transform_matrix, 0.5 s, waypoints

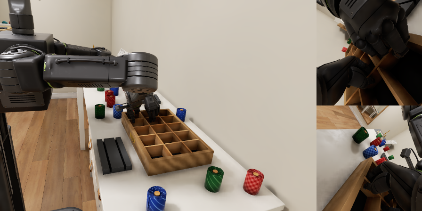R 448 35 52, 24 5 -97, -1 100 4, 0, tips 13 34 104, 20 46 105, 5 46 105, -9 36 47, -18 35 43. L 543 36 48, 23 4 -97, -2 100 4, 0, tips 13 -33 104, 21 -45 105, 5 -45 105, -9 -36 47, -18 -35 42. Base. Camera 204 -828 488, 36 86 -36, 93 -36 9
right matrix: -0.971 -0.012 0.238 0.448 -0.001 0.999 0.046 0.035 -0.238 0.044 -0.970 0.052; gripper: 0.000; thumb: 0.013 0.034 0.104; index: 0.020 0.046 0.105; middle: 0.005 0.046 0.105; ring: -0.009 0.036 0.047; little: -0.018 0.035 0.043
left matrix: -0.972 -0.016 0.232 0.543 -0.007 0.999 0.040 0.036 -0.233 0.038 -0.972 0.048; gripper: 0.000; thumb: 0.013 -0.033 0.104; index: 0.021 -0.045 0.105; middle: 0.005 -0.045 0.105; ring: -0.009 -0.036 0.047; little: -0.018 -0.035 0.042
base: 0.000 0.000 0.000

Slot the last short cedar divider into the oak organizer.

right matrix: -0.973 -0.012 0.231 0.449 -0.002 0.999 0.045 0.034 -0.231 0.043 -0.972 0.067; gripper: 0.006; thumb: 0.012 0.030 0.104; index: 0.020 0.049 0.105; middle: 0.006 0.050 0.105
left matrix: -0.973 -0.015 0.231 0.543 -0.005 0.999 0.042 0.036 -0.232 0.040 -0.972 0.065; gripper: 0.006; thumb: 0.013 -0.030 0.105; index: 0.021 -0.049 0.105; middle: 0.006 -0.049 0.104
